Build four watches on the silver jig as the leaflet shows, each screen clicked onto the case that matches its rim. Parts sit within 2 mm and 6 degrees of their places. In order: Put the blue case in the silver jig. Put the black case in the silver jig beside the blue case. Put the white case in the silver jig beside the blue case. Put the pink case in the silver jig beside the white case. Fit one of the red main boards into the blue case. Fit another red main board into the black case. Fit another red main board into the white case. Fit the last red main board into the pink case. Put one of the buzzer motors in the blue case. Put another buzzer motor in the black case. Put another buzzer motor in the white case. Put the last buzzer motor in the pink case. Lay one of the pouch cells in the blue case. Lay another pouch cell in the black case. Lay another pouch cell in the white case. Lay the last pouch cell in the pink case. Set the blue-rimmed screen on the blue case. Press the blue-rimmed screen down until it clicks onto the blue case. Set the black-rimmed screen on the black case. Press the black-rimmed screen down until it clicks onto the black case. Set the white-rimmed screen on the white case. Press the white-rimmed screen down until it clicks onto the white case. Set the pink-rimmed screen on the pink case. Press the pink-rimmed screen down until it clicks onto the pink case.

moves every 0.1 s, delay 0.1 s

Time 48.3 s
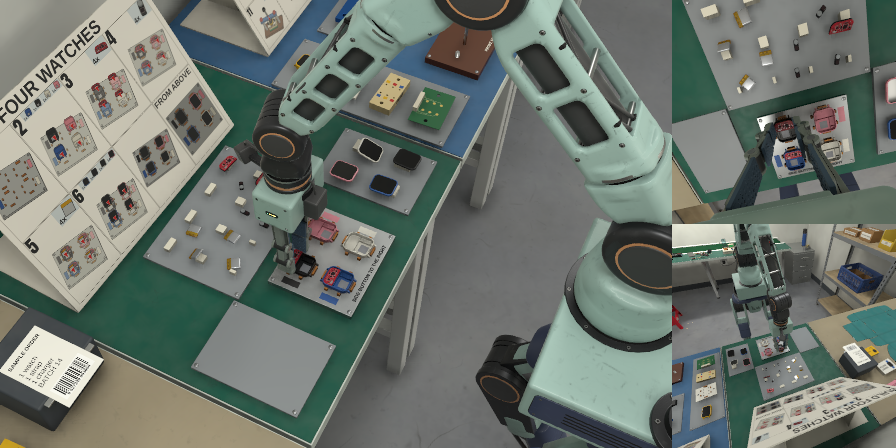C556 R482773426500600500544500590031e533632413

hold
hold
hold
R500500500500500500510
R500500500500500500506
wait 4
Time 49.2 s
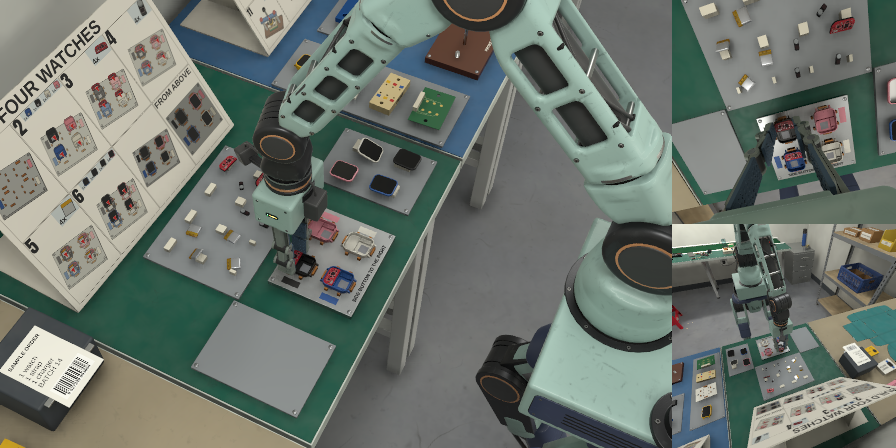C556 R482774426500600500544500590032e532633413

hold
hold
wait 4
R499493501500500500504e505497504
R498487505e508494504
R493488520500502500500
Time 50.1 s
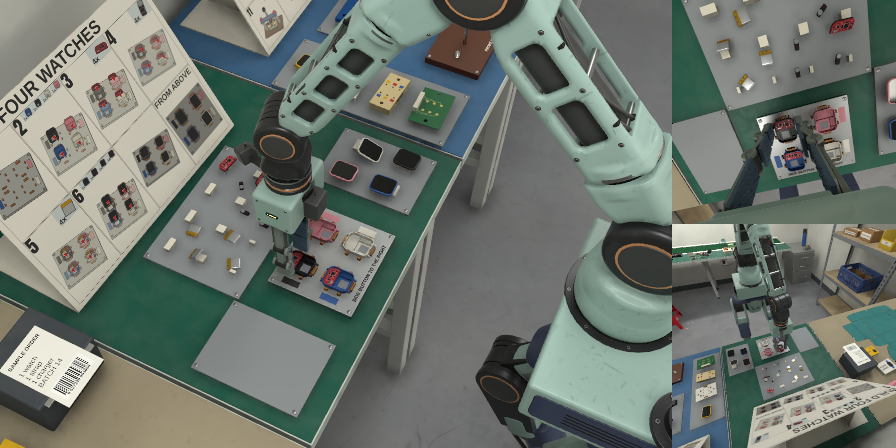C556 R482772426500600500544500590040e534631414

R488493534500503500500
R485497544500503500500
R483498548500503500500
R482500549500503500500
R483501548500503501500
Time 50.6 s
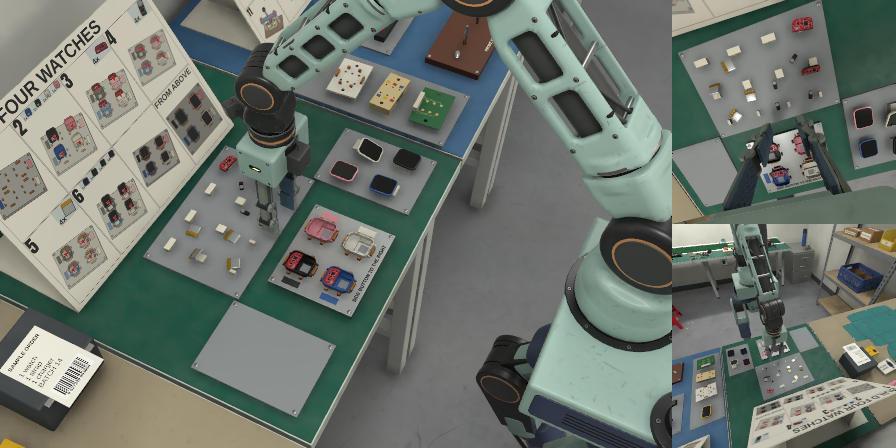C556 R474769447500600500549500587041e532639424

R485502544
R488503535501502501500
R491506522501502500500
R496508511
R498506504
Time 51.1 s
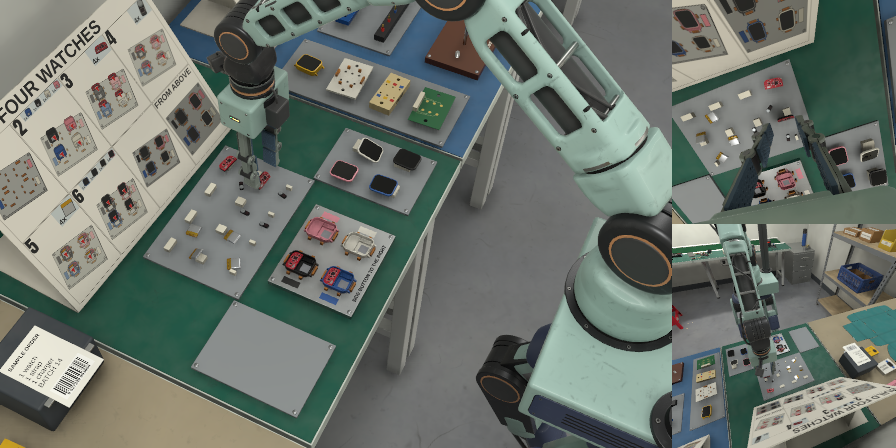C556 R468771465500600500552500585041e529648432

hold
hold
hold
hold
R500505500
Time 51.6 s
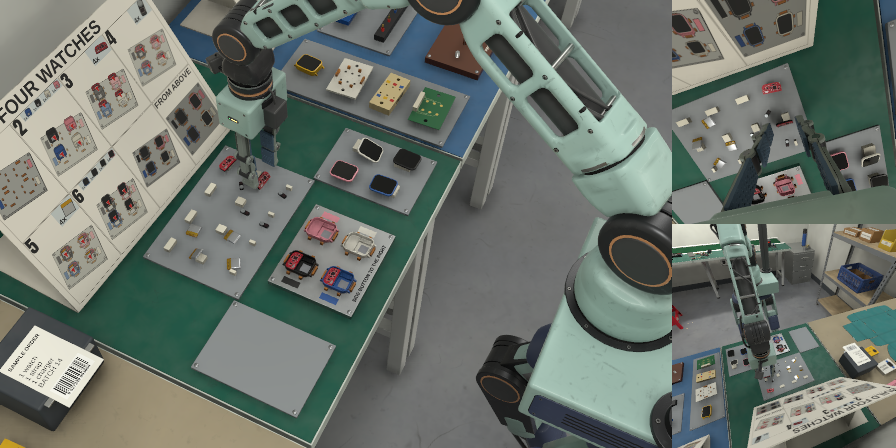C556 R467772466500600500552500585041e529649432

R500510500
R500511500
R500509500
R500507500
R500505500
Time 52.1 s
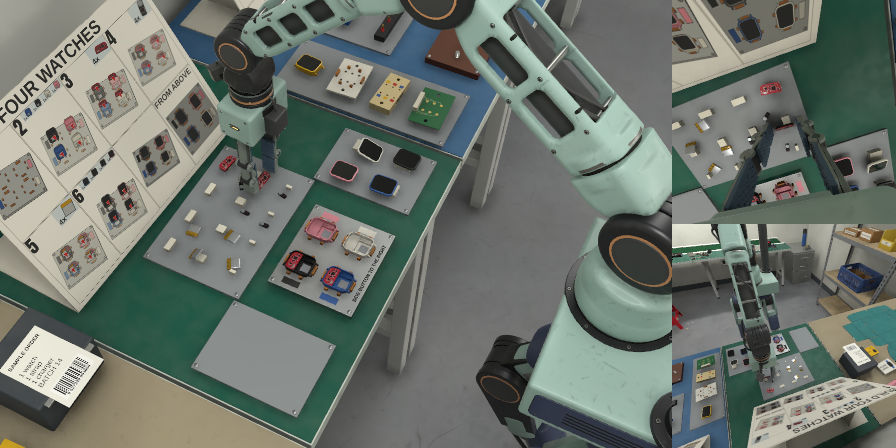C556 R467776466500600500552500585041e528651433

hold
R500501500
hold
hold
R500499500500500500487
hold
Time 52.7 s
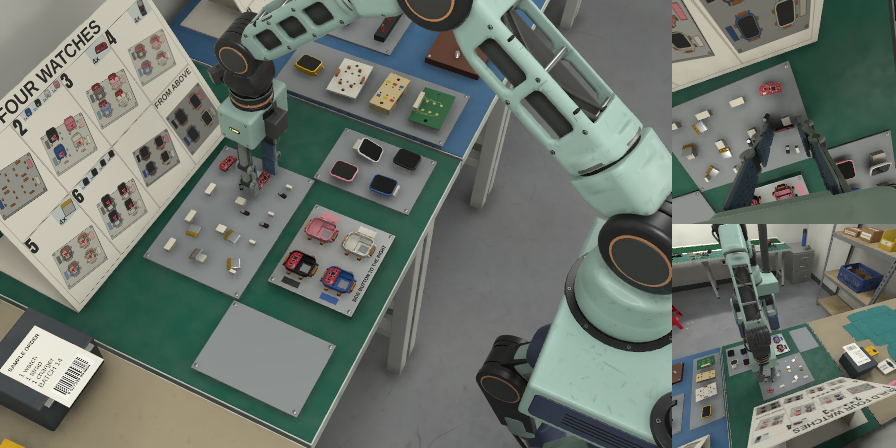C556 R467778466500600500552500585041e527652433

hold
hold
hold
hold
R503500498500500500496
R506499496
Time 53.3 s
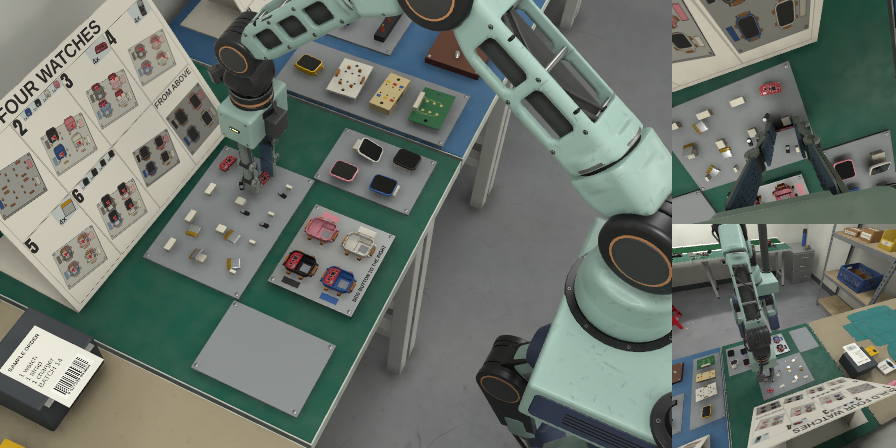C556 R468777465500600500552500585031e527651433

R507500496
R505501498
R502501499
hold
hold
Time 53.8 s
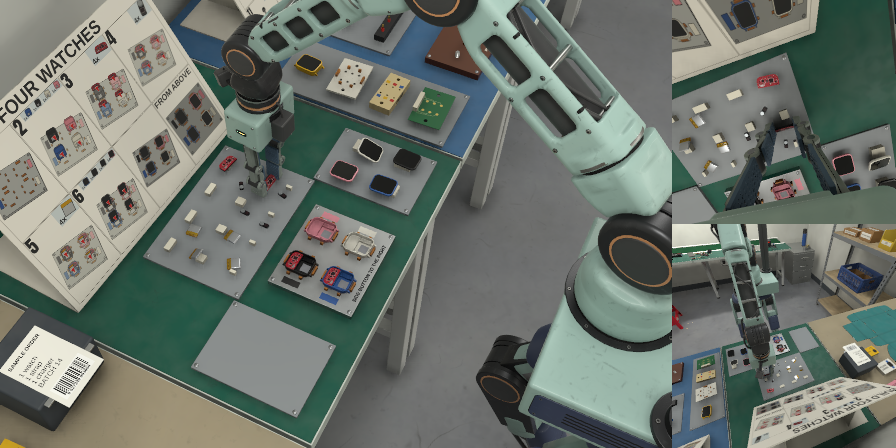C556 R470777464500600500552500585031e528649432

hold
hold
R501500500500500500510
hold
R500500500
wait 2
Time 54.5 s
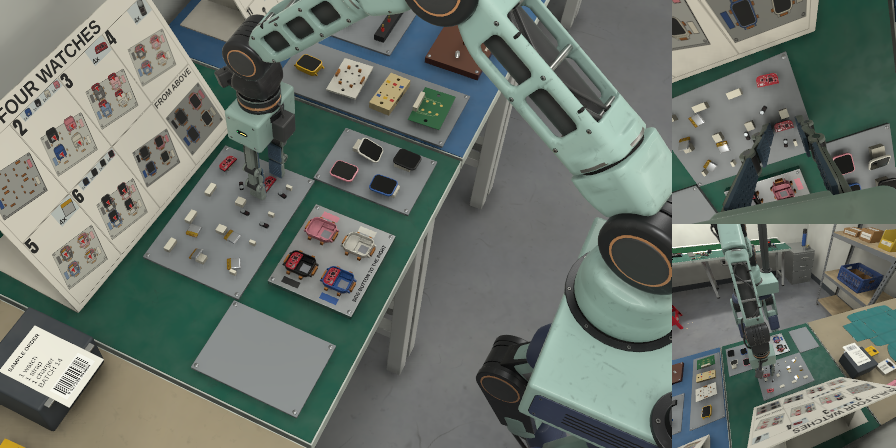C556 R470777464500600500552500585041e528649432

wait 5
R500500500500500500487
hold
hold
hold
hold
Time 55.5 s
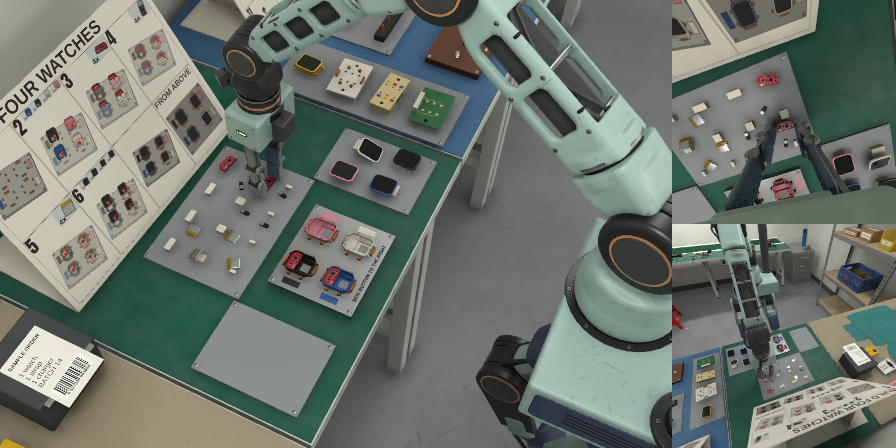C556 R470777464500600500552500585031e528649432

R500500500500500500496
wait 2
R500494500
R502487499
R510482491500499500500
R520482483
R528487475500498500500
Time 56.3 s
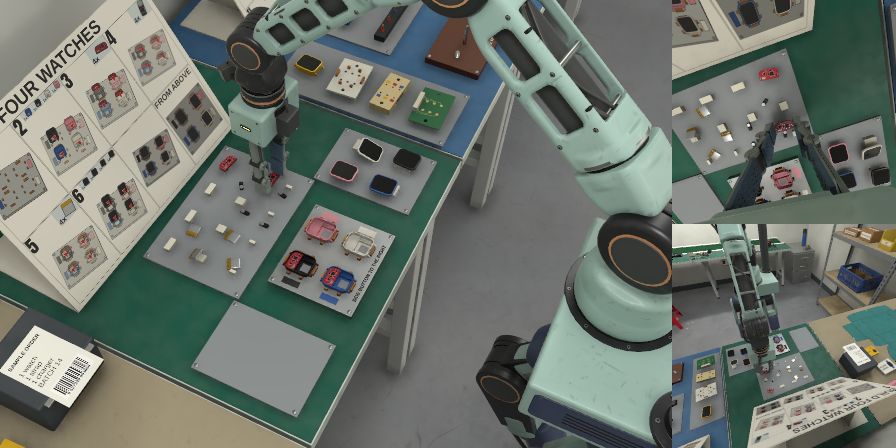C556 R474771460499600501551500586031e533642429

R533494471499497499500
R534499470499497499500
R535500469
R536500468500498500500
R535501469500497499500
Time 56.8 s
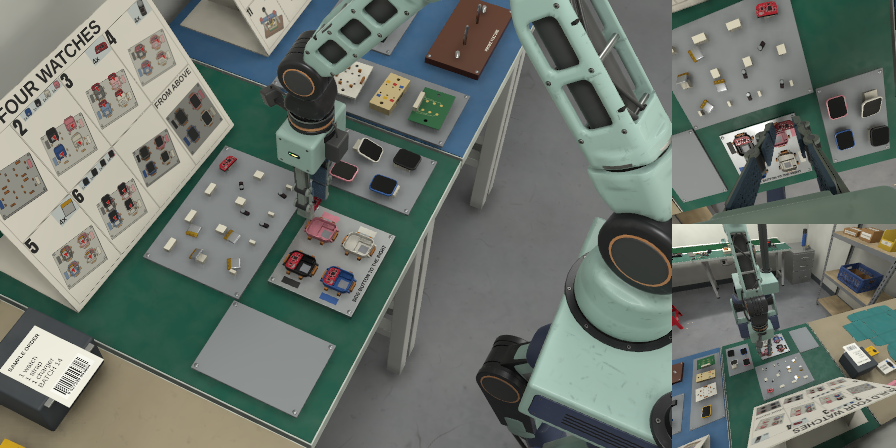C556 R493769444499600501547500588031e542629421

R530503474499497499500
R524505479
R515507487
R507508493
R502505498
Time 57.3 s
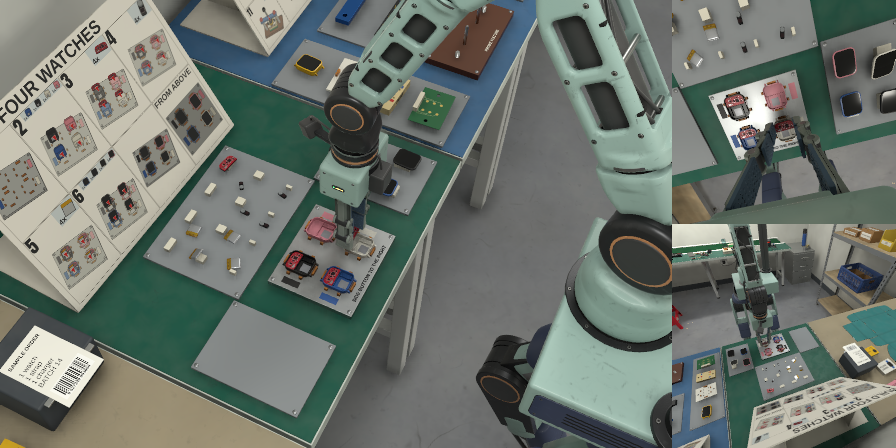C556 R504772434500600500545500589031e545626417

R501502500500499500500
hold
hold
R499500500
hold
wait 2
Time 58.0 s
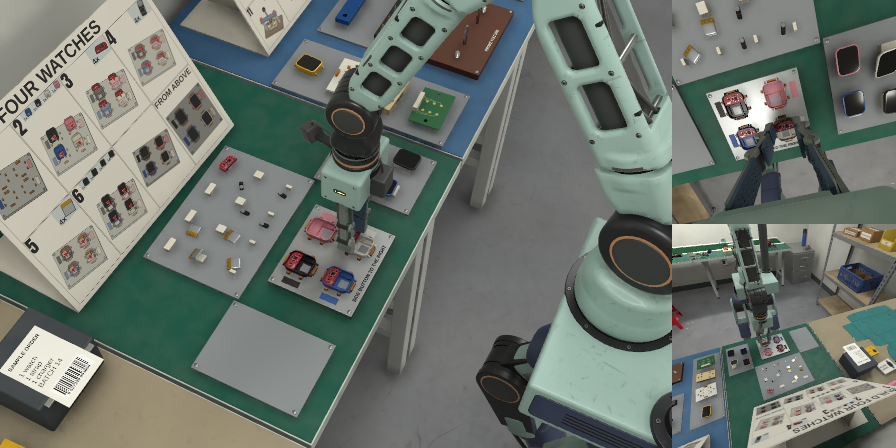C556 R504772434500600500544500590031e545626417

R500501500
R500503500
R500504500
R500503500
hold
hold
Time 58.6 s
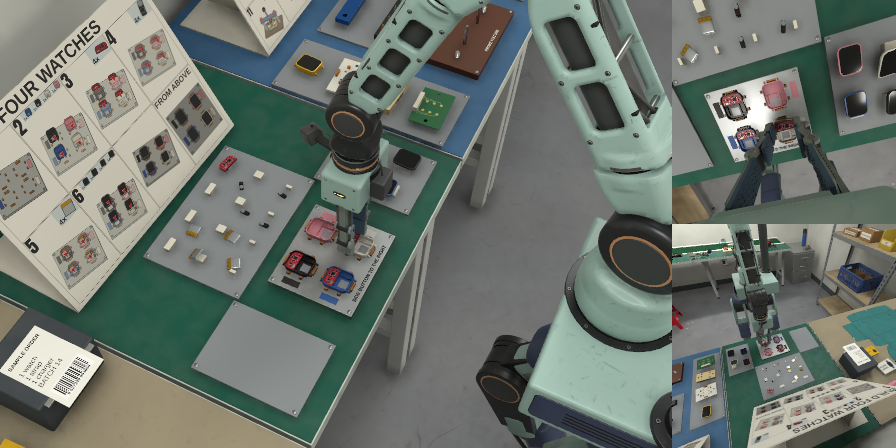C556 R504774434500600500544500590031e544627418

R500500500500500500510
R500500500500500500506
hold
hold
hold
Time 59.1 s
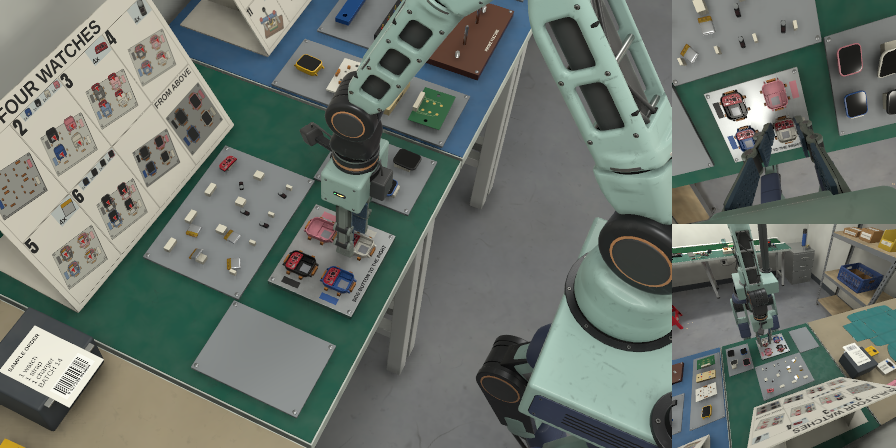C556 R504774434500600500544500590037e544627418

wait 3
R499493501500500500504
R496487503
R484488512500502500500
R472493522500503500500
R463497529500504500500
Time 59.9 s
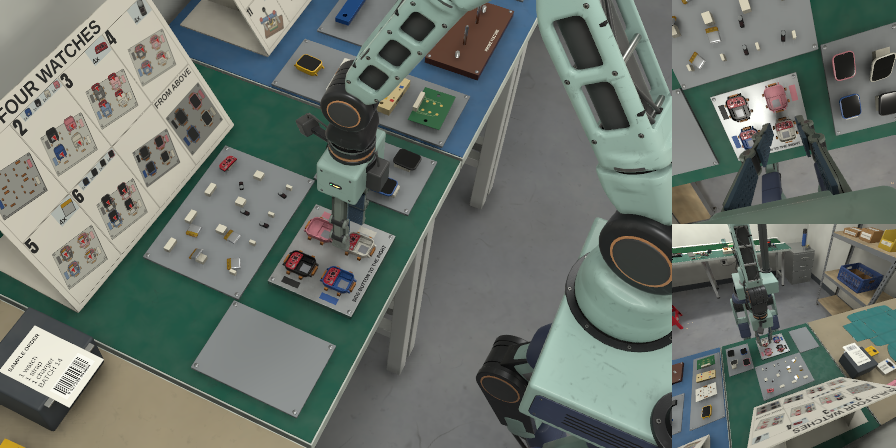C556 R499769438499600500546500589041e544627419

R461499530500504500500
R459500531500504500500e482523517
R459501532500503500500e482525517
R459500532501503501500e481526515
R458500532501504501500
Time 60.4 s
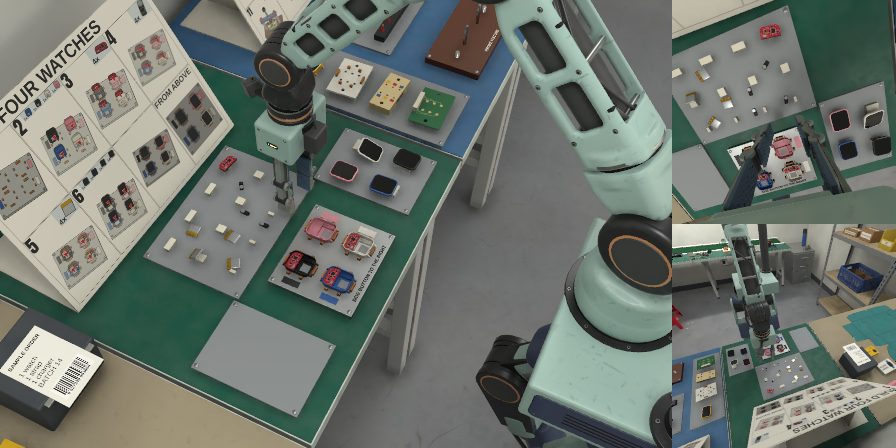C556 R478769455500600499552500586041e534640427

R458500532501504501500
R460501531501503501500
R465502527501503501500
R471504523501503501500
R482506515
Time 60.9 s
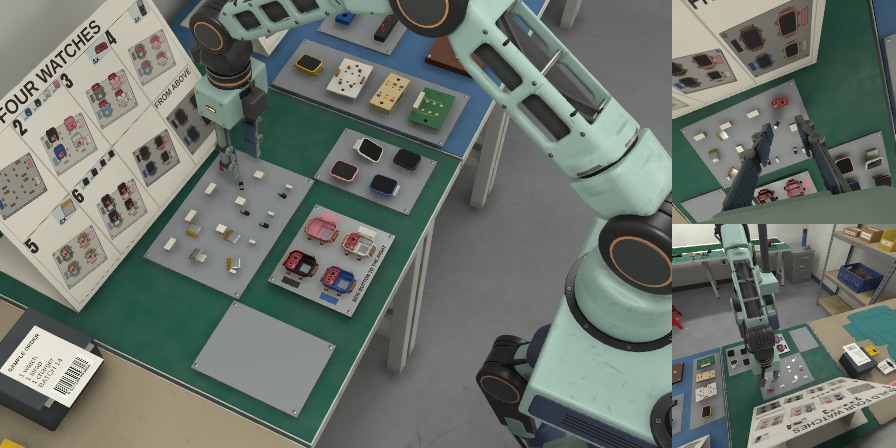C556 R458770469500600500557500582041e524655433

R490508508501501501500
hold
R499502500
hold
hold
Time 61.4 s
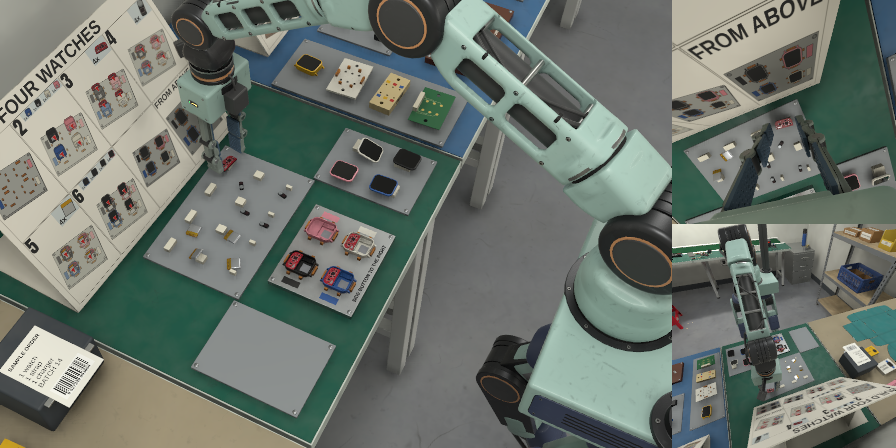C556 R453772473500600501558500581041e521662434

hold
R500503500
R499506500
R499507500
R500506500
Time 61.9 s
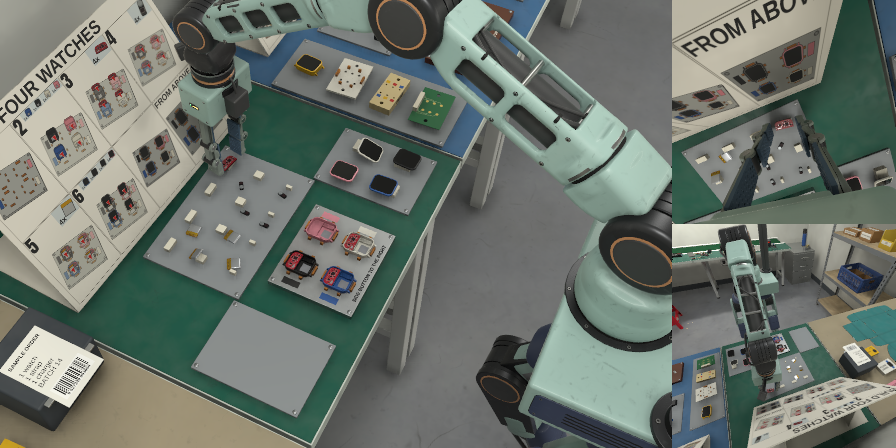C556 R453774473500600501558500581041e521663434

R500504500
R500502500
hold
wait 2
R500500500500501500487
hold
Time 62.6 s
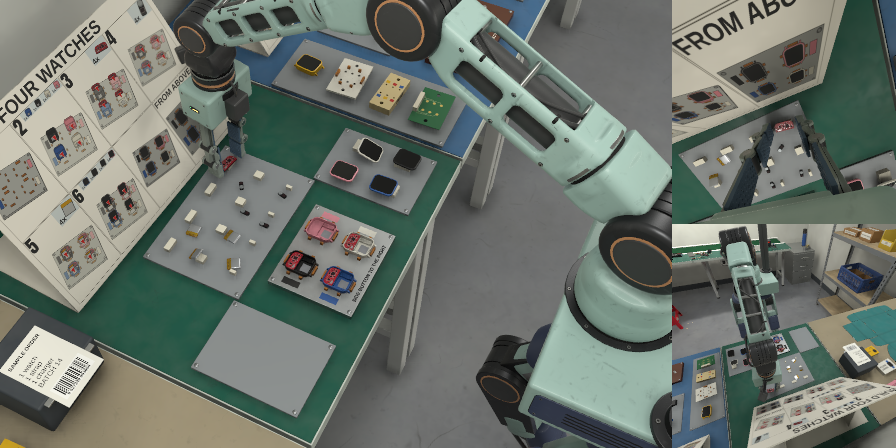C556 R453775473500600501558500581041e521664434

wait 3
R500500500500500500496
hold
hold
R500493500
R503487498500499500500
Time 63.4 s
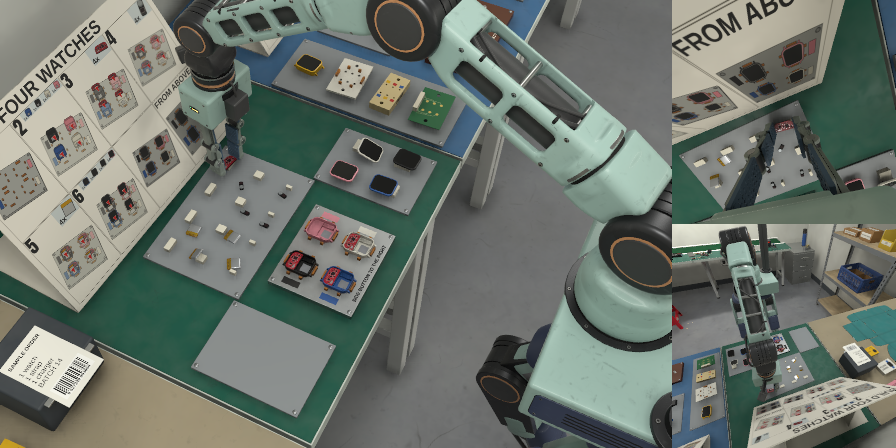C556 R453775473500600501559500581031e520664434

R513485489500498500500
R523487480499497500500
R532492472499496500500
R535497469500495499500
R536499468500495499500
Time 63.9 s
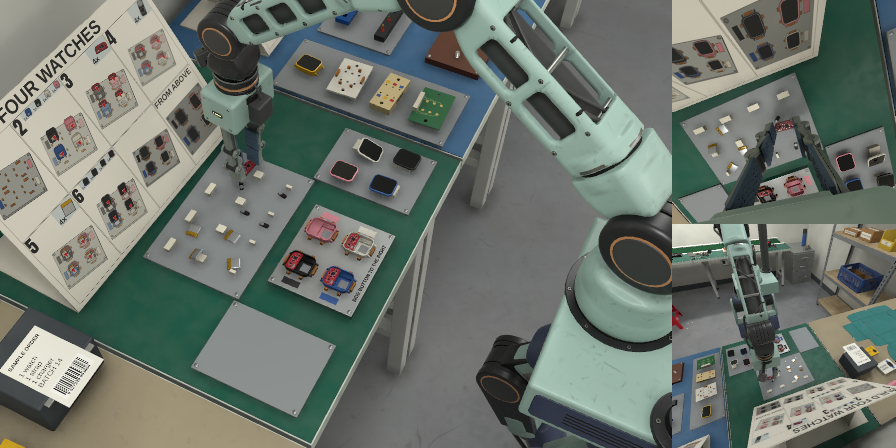C556 R466769462499600501554500584031e529646429

R536500468499495499500
R537501469499496499500
R536501469499496499500
R532502471499496499500
R526505477499496499500
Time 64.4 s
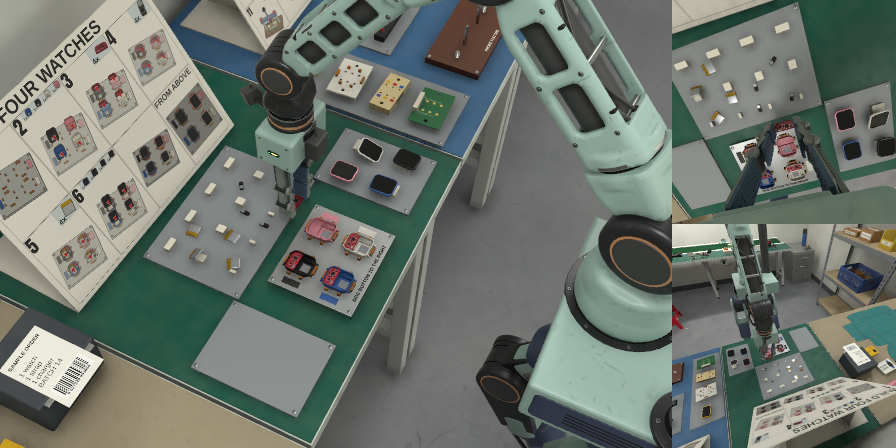C556 R485769445499600500546500589031e538632422

R515508486
R507509494
hold
R501502500500500500500
R500500500
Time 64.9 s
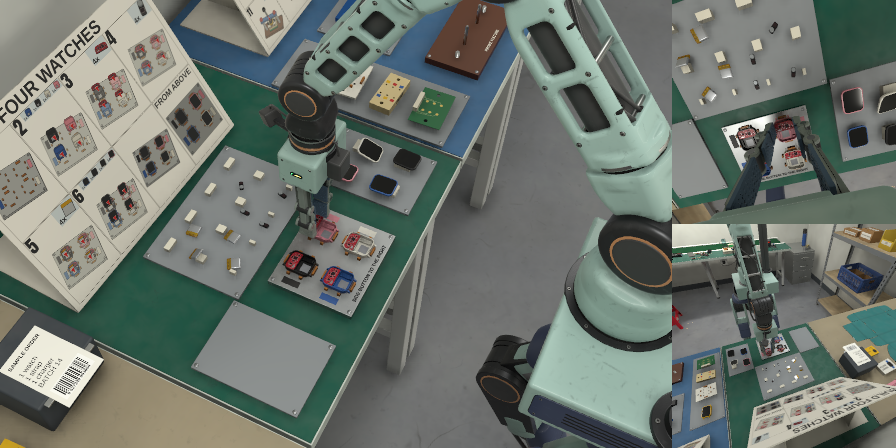C556 R490772442500600500545500589031e538632421

hold
hold
R500501500
R500503500
R500503500
R499503500
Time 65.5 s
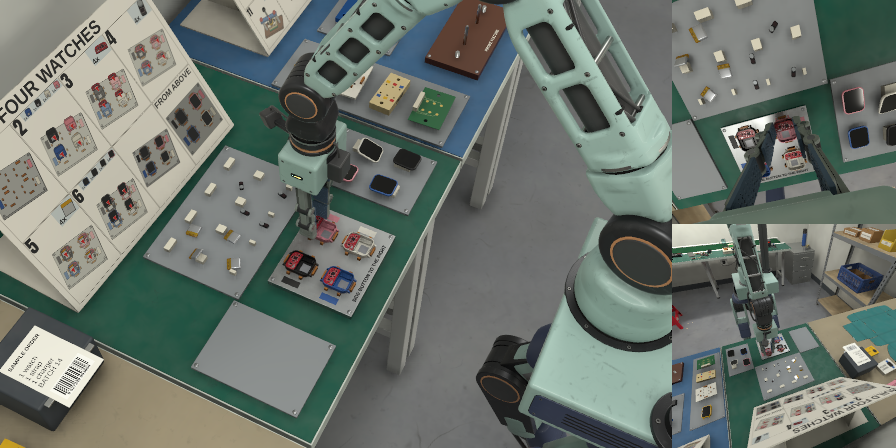C556 R490773441500600500545500589031e538632421

hold
hold
hold
R500500500500500500510
R500500500500500500506
hold
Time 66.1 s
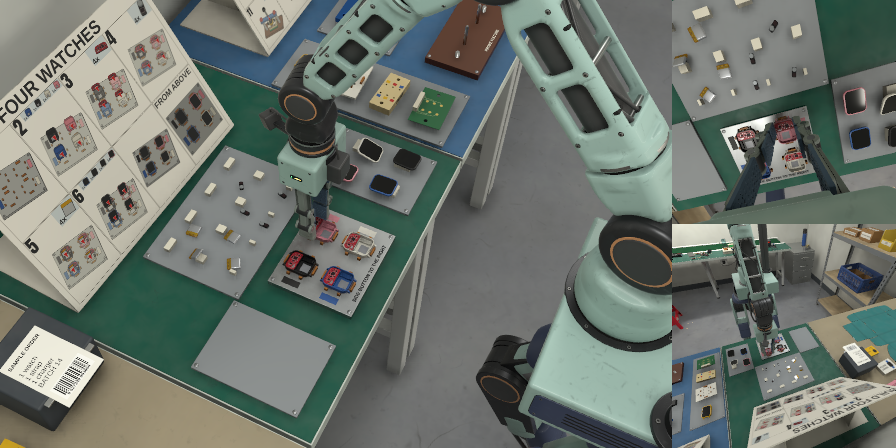C556 R490774441500600500545500589035e538633421

hold
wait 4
R500496500500500500487
R499492500500497500500
R492492501500481500500
R484494503501463500500
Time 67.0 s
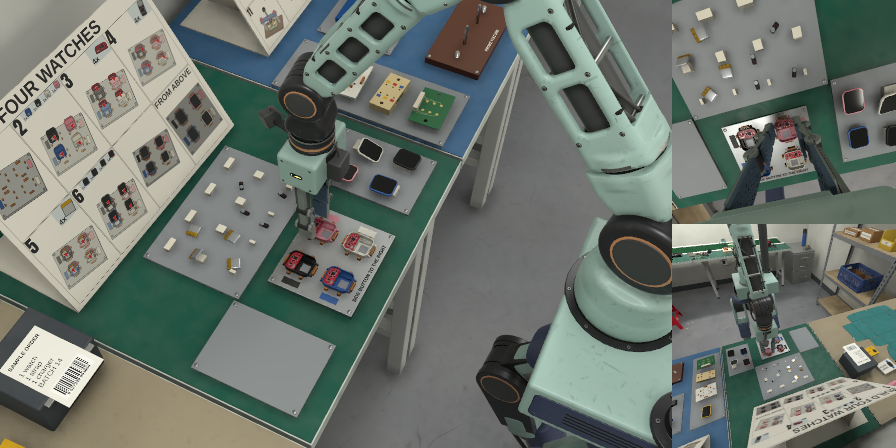C556 R489772441500600500540500592025e539632422

R478497504501455500500
R474498504500455500500e498514520
R471500504500454500500e496518521
R472502504500455500500
R476503502500454500500
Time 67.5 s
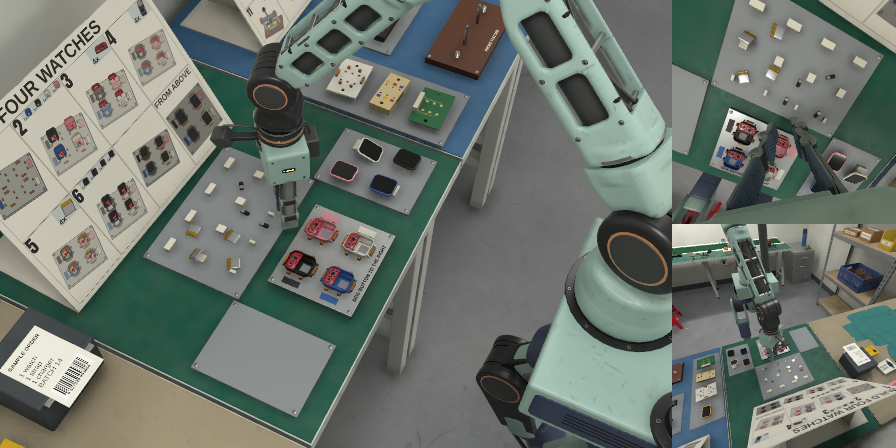C556 R476771443500600500458500591024e537640431

R482504503500456501500
R489506502500464501500
R496507501501474501500
R499504499501486500500
R500501499500495500500
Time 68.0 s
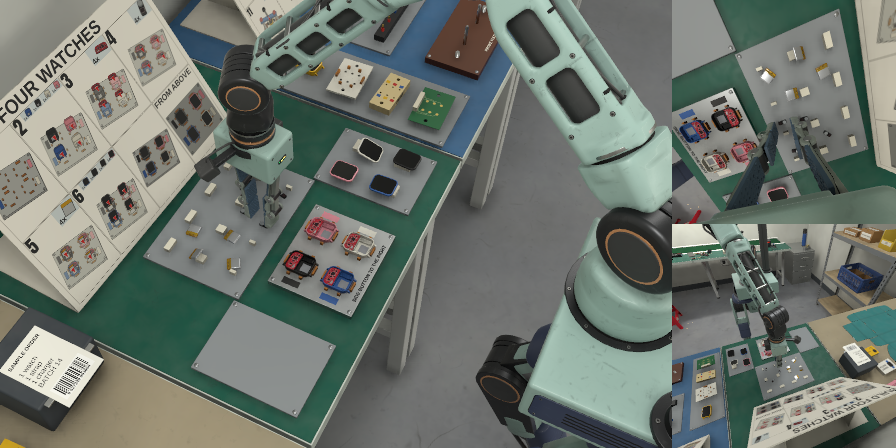C556 R469773444500600500412500547025e536646437

R500500500
hold
hold
hold
R501504499
R501508499499500500500
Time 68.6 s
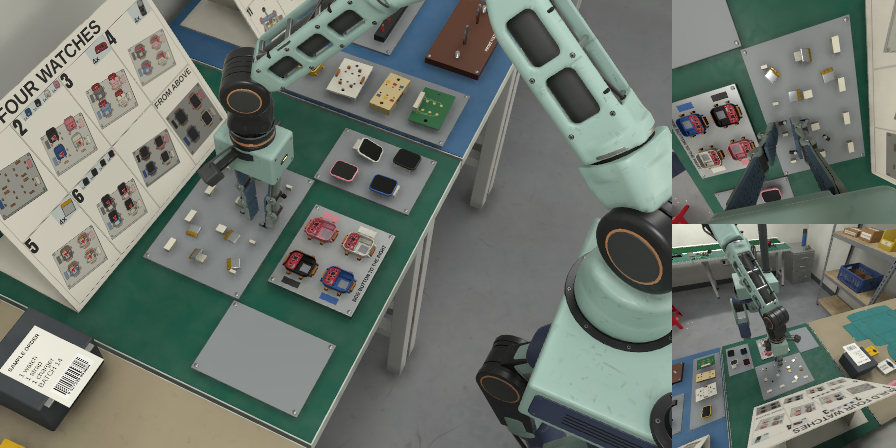C556 R469773444499600500411500545024e536646437

R501510499
R500509500
R500506500
hold
hold
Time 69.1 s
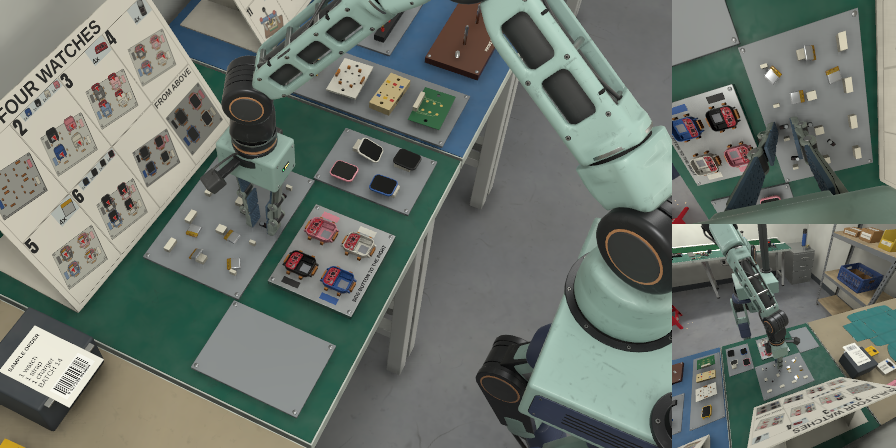C556 R469778444500600499411500545024e535648438

hold
R500500500500500500487
hold
hold
hold
hold
